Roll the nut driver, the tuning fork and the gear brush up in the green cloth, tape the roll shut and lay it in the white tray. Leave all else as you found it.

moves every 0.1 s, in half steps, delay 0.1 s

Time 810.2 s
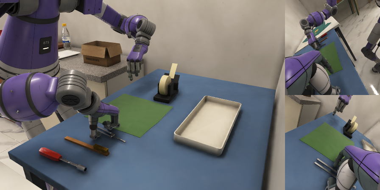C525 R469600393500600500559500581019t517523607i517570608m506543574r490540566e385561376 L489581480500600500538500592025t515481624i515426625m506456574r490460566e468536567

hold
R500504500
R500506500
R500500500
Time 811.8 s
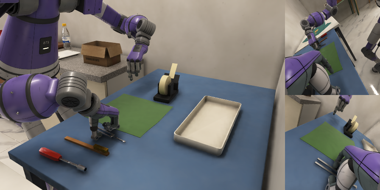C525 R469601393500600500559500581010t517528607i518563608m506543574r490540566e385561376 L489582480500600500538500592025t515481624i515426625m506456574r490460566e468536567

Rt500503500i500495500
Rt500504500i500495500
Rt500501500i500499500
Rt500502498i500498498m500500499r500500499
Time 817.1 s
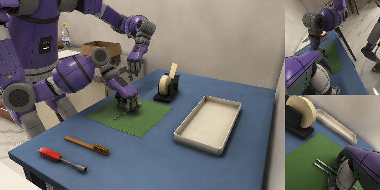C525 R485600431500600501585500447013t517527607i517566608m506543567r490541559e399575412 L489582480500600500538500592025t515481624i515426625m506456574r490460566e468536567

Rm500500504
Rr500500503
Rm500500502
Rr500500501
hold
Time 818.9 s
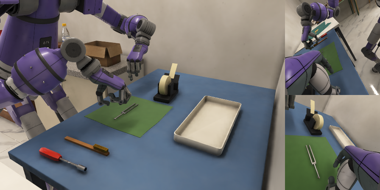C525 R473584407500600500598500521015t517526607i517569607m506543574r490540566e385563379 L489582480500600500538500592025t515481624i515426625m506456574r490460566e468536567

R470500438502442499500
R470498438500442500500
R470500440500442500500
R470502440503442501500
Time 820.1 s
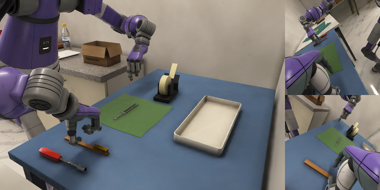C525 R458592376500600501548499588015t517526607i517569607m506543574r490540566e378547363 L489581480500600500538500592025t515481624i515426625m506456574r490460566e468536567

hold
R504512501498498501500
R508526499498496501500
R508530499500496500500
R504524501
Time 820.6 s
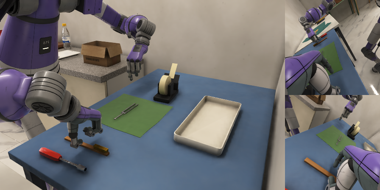C525 R459596376500600500546500589015t517526607i517569607m506543574r490540566e380549364 L489582480500600500538500592025t515481624i515426625m506456574r490460566e468536567

R500520500500498500500
R500516500t500503499i500498500
R500510500t500505500i500495501
R500504500
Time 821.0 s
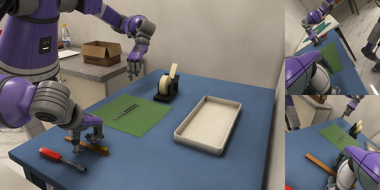C525 R460600376500600500545500589015t517526607i517568607m506543574r490540566e380550365 L489581480500600500538500592025t515481624i515426625m506456574r490460566e468536567

Ri501495500
Ri501494500
Rt501501500i501494500
Rt500502500i500495500
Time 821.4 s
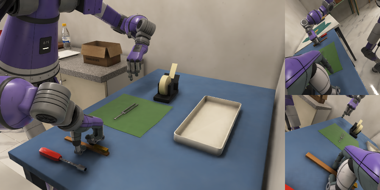C525 R460600376500600500545500589007t517531607i518562608m506543574r490540566e380550365 L489582480500600500538500592025t515481624i515426625m506456574r490460566e468536567

Rt500503500i500494500
Rt500504500i501494500
Rt500500499i500498499
Rt501502498i501497497m500500498r500500498
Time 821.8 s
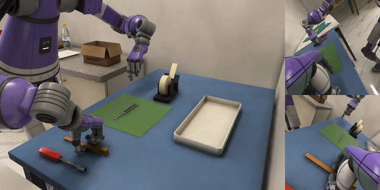C525 R460600376500600500545500589003t517533607i518557609m506543574r490540566e380550365 L489582480500600500538500592025t515481624i515426625m506456574r490460566e468536567

Rt501504497i501496496m500500497r500500497
Rm500500497
Rt500505498i501494498m500500497r500500497
Rm500500497r500500497
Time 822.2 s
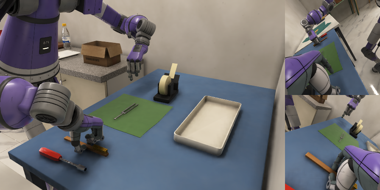C525 R460600376500600500545500589002t518533606i519557608m506543572r490540563e380550365 L489582480500600500538500592025t515481624i515426625m506456574r490460566e468536567

Ri501494497m500500497
Rm500500497r500500497
hold
Rm500500497r500501497
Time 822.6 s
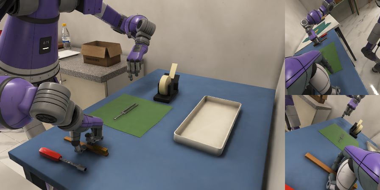C525 R460600376500600500545500589002t518533607i519557609m506543568r490540560e380550365 L489582480500600500538500592025t515481624i515426625m506456574r490460566e468536567

hold
Rm500500497r500501498
hold
hold
R500496500m500501499r500501499
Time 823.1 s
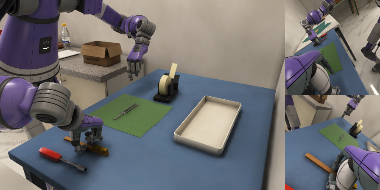C525 R460600376500600500545500589002t518533607i519557609m506543564r490542557e380550365 L489582480500600500538500592025t515481624i515426625m506456574r490460566e468536567

R500488500
R500480500
R500474500
R500470500
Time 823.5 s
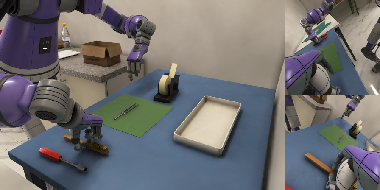C525 R460598376500600500545500589002t518533607i519557609m506544563r490542556e380549364 L489582480500600500538500592025t515481624i515426625m506456574r490460566e468536567

R500470500
R500482500
hold
hold
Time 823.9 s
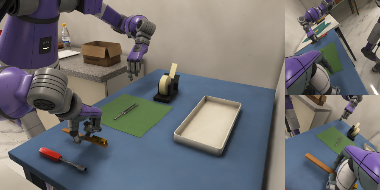C525 R459592376500600500545500589002t518533607i519557609m506544563r490543556e380548363 L489582480500600500538500592025t515481624i515426625m506456574r490460566e468536567

R506482511500508500500
R511464522500520500500
R518460536500536500500
R523468552500548500500
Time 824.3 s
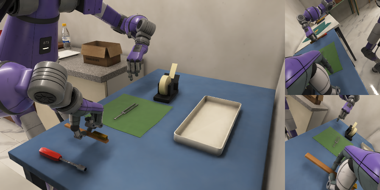C525 R461588378500600500551500586002t518533607i519557609m506544563r490543556e379547363 L489582480500600500538500592025t515481624i515426625m506456574r490460566e468536567

R525480559500554500500
R527492559502556499500
R528498560502558499500
R527500559500558500500
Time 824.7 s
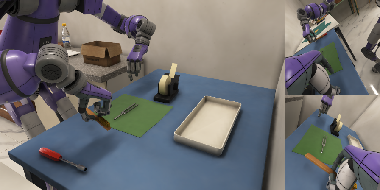C525 R466584390500600500580500560002t518533607i519557609m506544563r490543556e377550365 L489582480500600500538500592025t515481624i515426625m506456574r490460566e468536567

R527500559500556500500e523548547
R527500559500556500500
R527500559500558500500
R528500560499560498500
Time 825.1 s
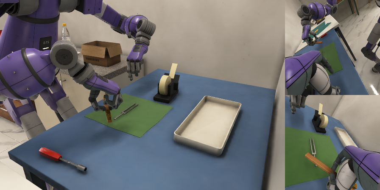C525 R472584403499600500597501523002t518533607i519557609m506544563r490543556e382560375 L489581480500600500538500592025t515481624i515426625m506456574r490460566e468536567

R529498558499558498500
R529500558498558501500
R528504560498558501500
R528512562498554501500
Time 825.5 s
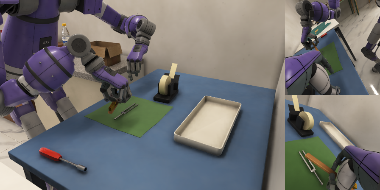C525 R478584416500600501598500479002t518533607i519557609m506544563r490543556e394569391 L489581480500600500538500592025t515481624i515426625m506456574r490460566e468536567

R528530560500544500500
R526548555500530500500
R515552535498514501500
R507544515e494504508
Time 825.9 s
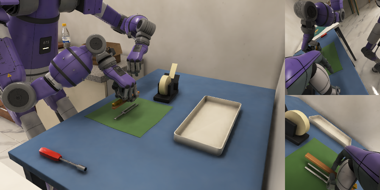C525 R484591430499600501585501448002t518533607i519557609m506544563r490543556e402574410 L489582480500600500538500592025t515481624i515426625m506456574r490460566e468536567

R503536503e491504497
R500526500499500498500t500503498i501495497m500501500e489504497
R500514500t500501499i500498499m500501500e491502499
Rt500499500i500501500m500499500
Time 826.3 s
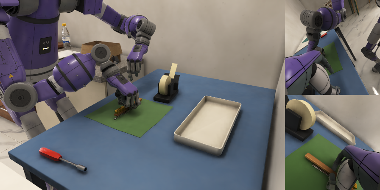C525 R485598431500600500585500447003t518533607i519557609m506545563r490543556e401575410 L489581480500600500538500592025t515481624i515426625m506456574r490460566e468536567

Rt500498500m500499500
Rt500497501i500502500
Rt500497500i500503500
Rt500495500i499507499m500500502r500499502
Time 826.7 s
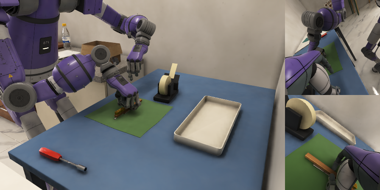C525 R485598430500600500585500447005t518531607i519558609m506544563r490543556e401575410 L489582480500600500538500592025t515481624i515426625m506456574r490460566e468536567

Rt500498499m500500506r500499505
Rt500500499m500500507r500498506
Ri500501500m500500506r500498506
Rm500500505r500499505
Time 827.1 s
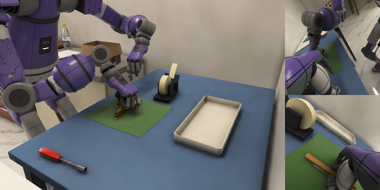C525 R485598430500600500585500447012t518528606i518565608m506544568r490541560e401575410 L489582480500600500538500592025t515481624i515426625m506456574r490460566e468536567

Rm500500504
Rr500500502
Rr500500501
hold
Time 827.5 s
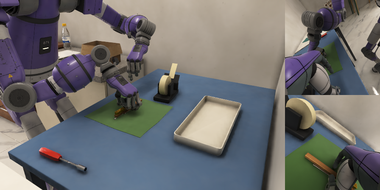C525 R485598430500600500585500447011t518529606i518565608m506544574r490540566e401575410 L489582480500600500538500592025t515481624i515426625m506456574r490460566e468536567

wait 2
R500498500
R498478501
R497456497500498500500t499497501i499503500
R486440477500484500500t499491502i499508500
R471436455501468502500i499508500
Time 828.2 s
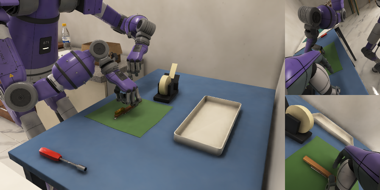C525 R484592430500600500586500449013t518527606i517567608m506544574r490540566e402574410 L489582480500600500538500592025t515481624i515426625m506456574r490460566e468536567

R458454436501454502500t499495500e458482408
R452480427500444500500t499499499
R447494420500440500500
R445500419503440501500
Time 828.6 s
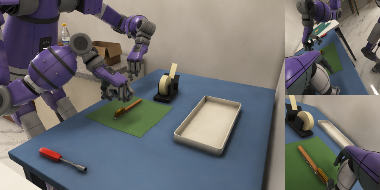C525 R475584416500600499598500482023t516521607i517573608m506544574r490540566e394570393 L489582480500600500538500592025t515481624i515426625m506456574r490460566e468536567

R447500420503440501500
R448500422502440499500
R447502420500440500500
R447502418501440502500
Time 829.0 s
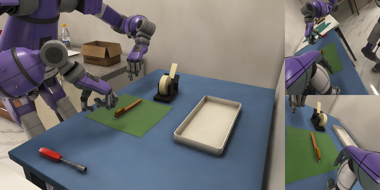C525 R464584399500600500596500527023t516521607i517574608m506544574r490540566e375558373 L489582480500600500538500592025t515481624i515426625m506456574r490460566e468536567

R447500420503442501500
R447500420503442501500
R448500422500440500500
R450502422502440499500
